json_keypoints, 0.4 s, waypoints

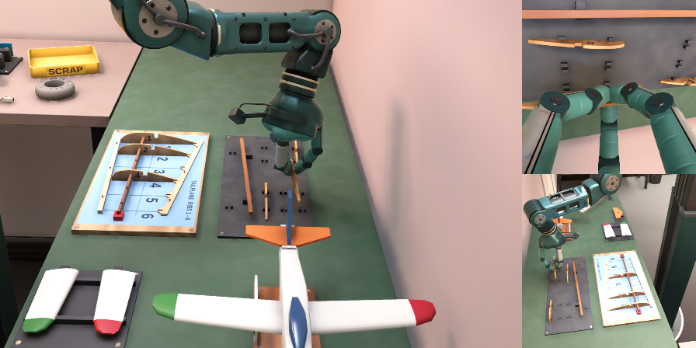R 420 231 64, -2 27 -96, 27 93 26, 0, tips 0 -6 151, 6 3 151, -9 5 152. Base. Camera 506 -755 598, -12 87 -49, 99 16 4
{"arm": {"points": [421.7, 198.2, 179.8, 417.1, 221.9, 61.9, 422.4, 240.5, 67.1], "thumb": [0.0, -6.3, 150.7], "index": [5.7, 3.3, 151.5], "middle": [-9.4, 5.4, 152.4]}, "base": [0.0, 0.0, 0.000]}

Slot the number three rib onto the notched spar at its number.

{"arm": {"points": [354.1, 211.4, 180.9, 338.9, 220.5, 60.0, 332.5, 263.7, 72.7], "thumb": [0.0, 14.0, 137.3], "index": [-21.7, -12.4, 128.1], "middle": [20.9, -12.2, 127.8]}}
